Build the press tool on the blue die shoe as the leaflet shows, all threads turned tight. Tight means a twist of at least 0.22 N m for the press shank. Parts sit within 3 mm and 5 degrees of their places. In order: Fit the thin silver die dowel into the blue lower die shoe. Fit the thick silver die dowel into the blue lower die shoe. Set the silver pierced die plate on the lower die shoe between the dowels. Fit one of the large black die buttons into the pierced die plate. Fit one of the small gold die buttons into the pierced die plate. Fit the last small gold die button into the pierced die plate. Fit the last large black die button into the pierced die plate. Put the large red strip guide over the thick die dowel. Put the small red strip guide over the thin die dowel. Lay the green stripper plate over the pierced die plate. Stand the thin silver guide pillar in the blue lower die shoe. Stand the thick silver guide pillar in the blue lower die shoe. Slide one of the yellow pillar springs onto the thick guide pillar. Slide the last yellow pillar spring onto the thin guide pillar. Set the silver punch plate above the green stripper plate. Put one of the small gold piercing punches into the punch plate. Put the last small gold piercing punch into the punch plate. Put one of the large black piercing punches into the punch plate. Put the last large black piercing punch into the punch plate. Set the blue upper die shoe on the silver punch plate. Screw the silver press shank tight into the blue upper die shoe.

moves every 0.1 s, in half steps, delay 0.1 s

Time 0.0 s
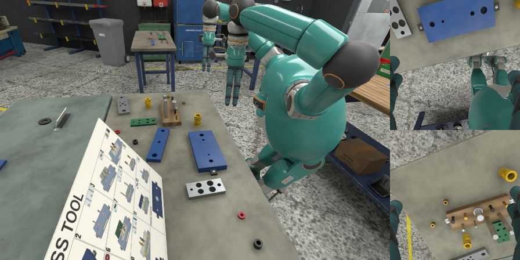C535 R515576501500600499490499401126t500425646i512574647m488574647e550532566 L530572406499600501509499600126t500575645i512426647m488426647e578532352

hold
R503492499e490510501 L502492501e506490501
R503472499501500503500e478520501 L504474500501500503500e518466506
R503454499e476516498 L504456500e531440511
R504444500501500503500e482506492 L504446500501500503500e534426517
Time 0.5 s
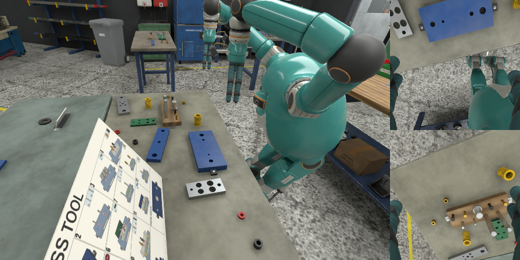C535 R515570501498600499490499400126t500425646i512574647m488574647e547534566 L530566406498600501510499600126t500575645i512426647m488426647e582525354

R503444499499500502500e487500486 L503446499e535422520
R501450498e497492485 L500450500e534422524
R498466499e501494482 L497464501e530426529
R495486501500500496500e501506482 L495482501499500497500e522432529
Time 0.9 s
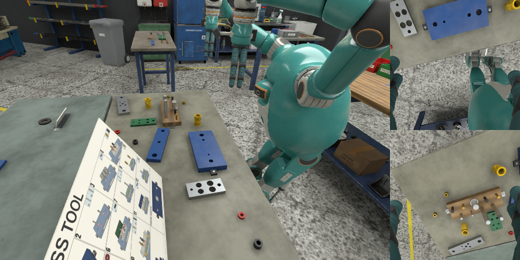C535 R516559501497600499490499401126t500425646i512574647m488574647e545533562 L531555406497600501510499600126t500575645i512426647m488426647e589508359

R492506502e497520485 L490502501500500496500e509454524
R493512500499500497500e495518493
hold
hold
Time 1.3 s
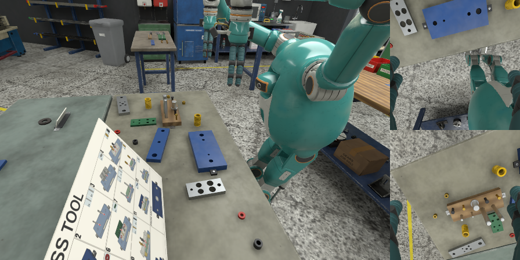C535 R514561501501600499490499401126t500425646i512574647m488574647e545537561 L529556406500600501509499600126t500575645i512426647m488426647e590502362

L503494499499500502500
Rt500504500i500496500m500496500 L503496499
Rt500512500i500488500m500488500 L498488492e495508493
L491478479e491516483
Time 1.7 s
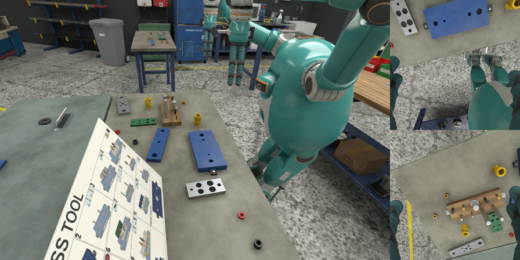C535 R515560501500600499490499401122t500430646i512568647m488568647e545536561 L529555405500600500510500600126t500575645i512426647m488426647e590503362

Rt500510499i500490499m500490499 L480484451e492522474
Rt500507499i500490499m500490499 L470496425
Rt500506500i500489500m500489500 L464504406
Rt500506500i500488500m500488500 L461508399
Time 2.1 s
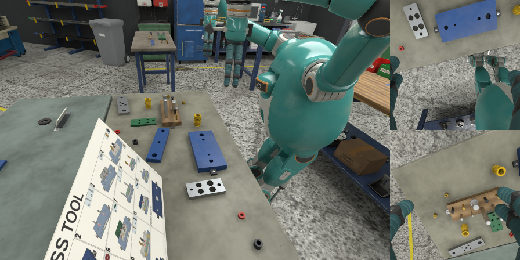C535 R515560501500600499490499401096t500442645i512555646m488555646e545536561 L524553390500600501509499600126t500575645i512426647m488426647e588509355

Rt500506500i500487500m500487500 L460506401
Rt500507500i500488500m500488500 L462506406
Rt500508500i500488500m500488500 L472506428497500501500
Rt500509500i500488500m500488500 L481504452
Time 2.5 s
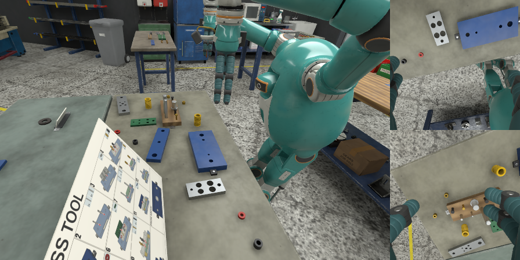C535 R515560501500600499490499401074t500449646i512540647m488540647e545536561 L517555370500600500509500600126t500575645i512426647m488426647e587513352

Rt500509500i500488500m500488500 L491500476
Rt500509500i500488500m500488500
Rt500509500i500488500m500488500 L500500500
Rt500512500i500488500m500488500 L499500502
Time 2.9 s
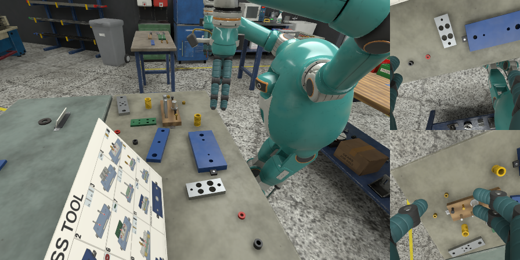C535 R515560501500600499490499401049t500460646i512526647m488526647e545536561 L515555367500600500509500600126t500575645i512426647m488426647e586513352

Rt500512500i500490500m500490500
Rt500512500i500495500m500495500 B502501504
Rt500512500i500496500m500496500 B509505517
Rt500512500i500498500m500498500 B518511535
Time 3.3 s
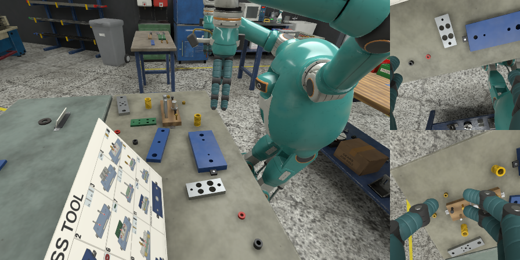C535 R513560499499600499492499400026t500475646i512517647m488517647e542536559 L517555365500600499507501600126t500575645i512426647m488426647e587513351

Rt500508498i500492498m500492498 B526516550
Rt500503500i500499500m500499500 B531519559
Rt500506498i500496499m500496499 B533520562
Rt500501501i500503501m500503501 B531519559
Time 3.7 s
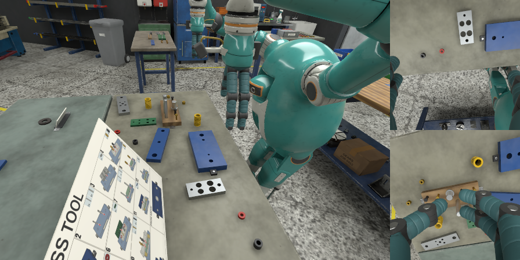C535 R496560473500600499509499400014t500483645i512513646m488513646e515536537 L521556341500600500490500600126t500575645i512426647m488426647e594513340

B525515549
B517510534
B507505516
hold
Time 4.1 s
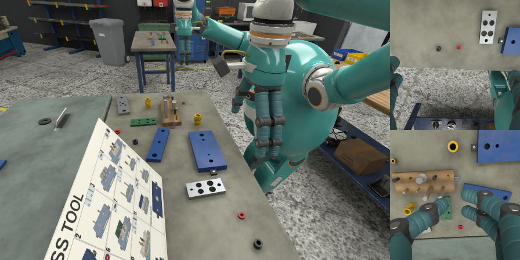C535 R488560454500600499520499402016t500483646i512515647m488515647e500536521 L527556327500600500479500598126t500575645i512426647m488426647e600513334

hold
hold
hold
hold
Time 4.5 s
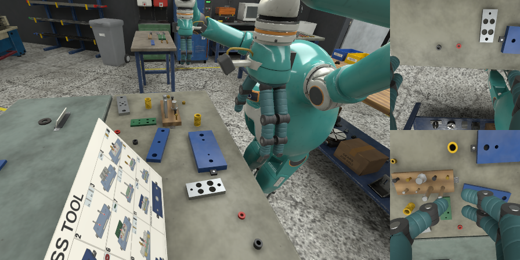C535 R489560456500600499519499402016t500483646i512515647m488515647e500536522 L528555328500600500480500598126t500575645i512426647m488426647e600513334

hold
hold
hold
hold
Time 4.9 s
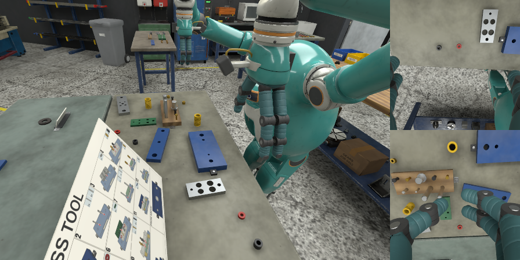C535 R489560456500600499519499402016t500483646i512515647m488515647e500536522 L528555328500600500480500598126t500575645i512426647m488426647e600513334

R495496504500504500500
R490494513500508500500e506484513
R482512524500516500500e511480529
R474536533500524500500e515484546
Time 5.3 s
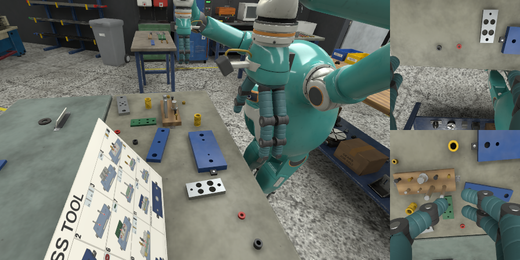C535 R486560458500600499513499401016t500483646i512516647m488516647e502533525 L528555328500600500480500598126t500575645i512426647m488426647e600513334

R466556543500530500500e516488553
R460566549500534500500e513504554
R458574552500536500500
R458570552500536500500
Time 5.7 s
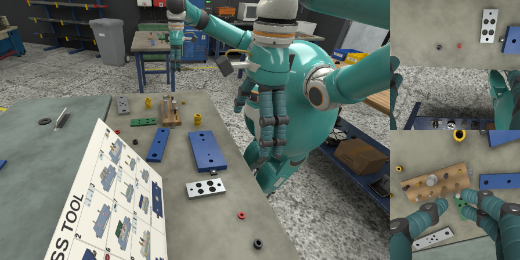C535 R478574468500600499488499401016t500483646i512516647m488516647e504534536 L528555328500600500480500598126t500575645i512426647m488426647e600513334

R458576552500536500500
R458574552502538501500
R459572550502536501500
R459572550500536500500
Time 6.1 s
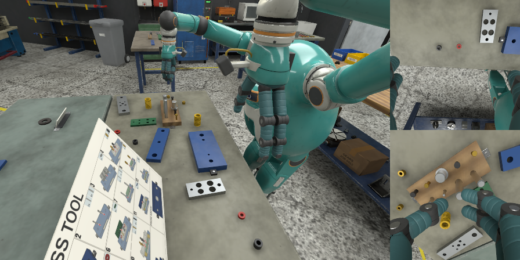C535 R469590479500600500461500408016t500483646i512516647m488516647e505542544 L528555328500600500480500598126t500575645i512426647m488426647e600513334

R461578547500534500500e506528526
R467582541500530500500e502536520
R475582532500522500500e501544514
R483578522500516500500
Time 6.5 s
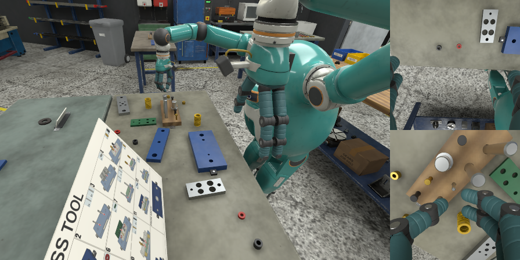C535 R461608488501600500442500419016t500483646i512516647m488516647e505551548 L528555328500600500480500598126t500575645i512426647m488426647e600513334

R490564513502510501500
R493544508502506501500
R496520502499502502500
hold
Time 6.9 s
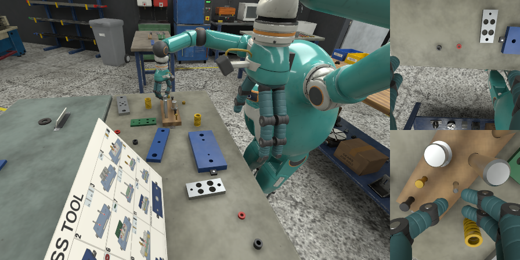C535 R459618490500600500437500422016t500483646i512516647m488516647e505556549 L528555328500600500480500598126t500575645i512426647m488426647e600513334

R502500501
hold
R500500500
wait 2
R499512497
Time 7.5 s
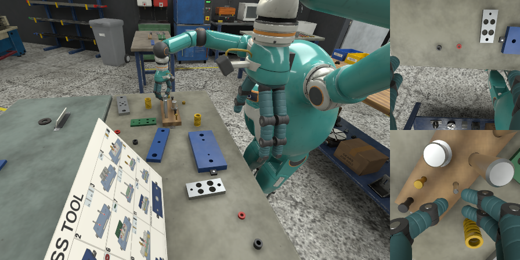C535 R459618490500600500437500422016t500483646i512516647m488516647e505556549 L528555328500600500480500598126t500575645i512426647m488426647e600513334

R498524496
R497530498
R498528499t500505500i500496500m500496500
R500524500i500495500m500495500
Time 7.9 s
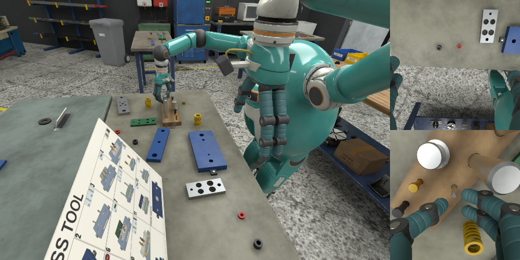C535 R459623490500600500437500422016t500483646i512515647m488515647e505558548 L528555328500600500480500598126t500575645i512426647m488426647e600513334

R500516500t500505500i500495500m500495500
R500508500t500505500i500495500m500495500
Rt500505500i500495500m500495500
Rt500505500i500494500m500494500
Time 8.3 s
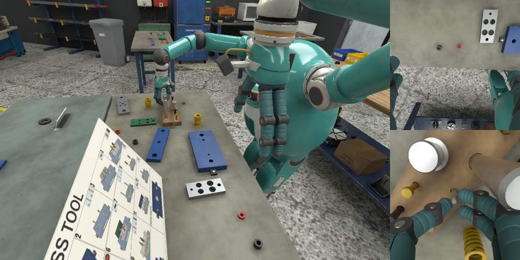C535 R459626490500600500437500422004t500489646i512510647m488510647e505560548 L528555328500600500480500598126t500575645i512426647m488426647e600513334

Rt500503499i500497499m500498499
Rt500510495i500492496m500494497
Rt500516491i500486493m500490494
Rt500517490i500484492m500489494
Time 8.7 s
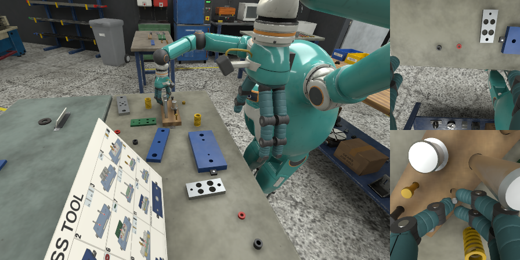C535 R459626490500600500437500422000t500493645i512509647m488504645e505560548 L528555328500600500480500598126t500575645i512426647m488426647e600513334

Rt500516491i500483491m500490495
R500496500t500515492
R500476500i500482492m500493497
R500450500
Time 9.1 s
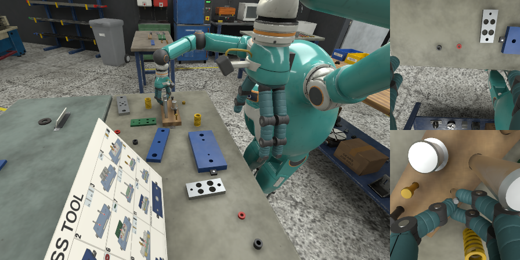C535 R459625490500600500437500422000t500494644i512509647m488500643e505559548 L528555328500600500480500598126t500575645i512426647m488426647e600513334

R506422497
R513406489e502452497
R521408480
R532426472
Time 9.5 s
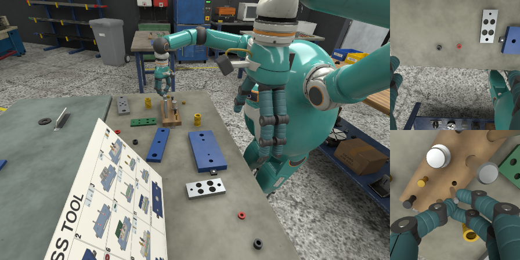C535 R461608488500600500437499422000t500494644i512509647m488501644e505550548 L528555328500600500480500598126t500575645i512426647m488426647e600513334

R547456458501498498500
R557482445
R566502434
R568510426500498500500
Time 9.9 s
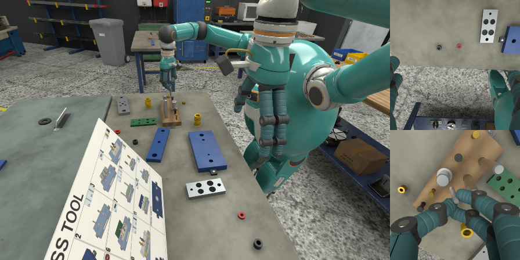C535 R472600478500600500438500421000t500494644i512509647m488501644e504547544 L528555328500600500480500598126t500575645i512426647m488426647e600513334

R568516422e482498455
R565518420498498499500
R561516418498496499500
R560516417
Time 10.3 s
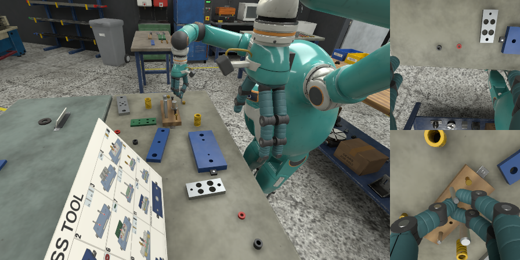C535 R487603461500600500440500420000t500494644i512509647m488501644e500548533 L528555328500600499480500598126t500575645i512426647m488426647e600513334

R556518415500498500500
R551518412500498500500t500514493i500481490
R546516409e491504412
R544516408498498499500e496502410
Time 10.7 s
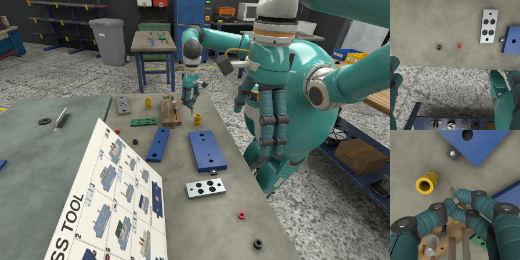C535 R499607442500600501441501419000t500494644i512509647m488501644e497550514 L528555328500600499480501598126t500575645i512426647m488426647e600513334

R541516406498496499500
R536518405
R534516402499498502500
R532516401499498502500
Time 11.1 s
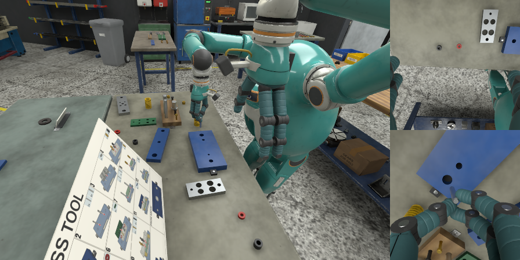C535 R508611422501600501442501418000t500494644i512509647m488500644e499552493 L528555328500600499480501598126t500575645i512426647m488426647e600513334

R525518404
R520522413498498499500
R514528436
R508528463499498502500
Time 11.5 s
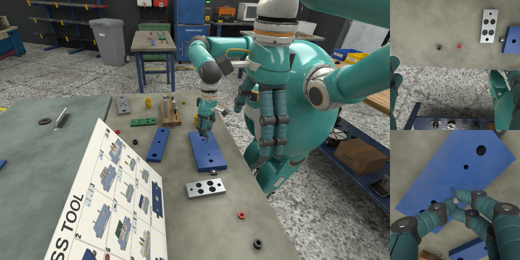C535 R513614404501600501443501418000t500494644i512509647m488500644e504554478 L528555328500600499480501598126t500575645i512426647m488426647e600513334

R502516485e508502486
hold
R499500502
hold
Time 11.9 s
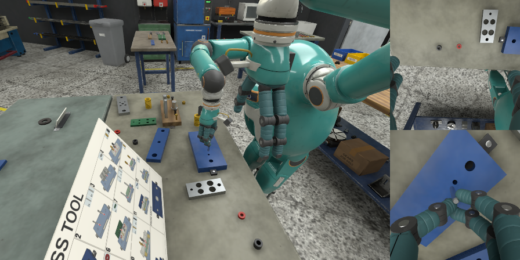C535 R514618399500600500444500417000t500494644i512509647m488500644e506556473 L528555328500600500480500598126t500575645i512426647m488426647e600513334

R500500500
hold
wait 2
R500502500497500501500
R502504501491500499500
